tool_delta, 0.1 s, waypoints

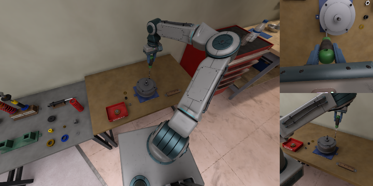R 79 507 630, -1 100 0, -89 -1 -46, 31. Base. Head -12 55. Camera 797, 0 82 57, 100 0 0

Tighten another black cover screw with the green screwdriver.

R499501499499500438491 B500500500 E500500
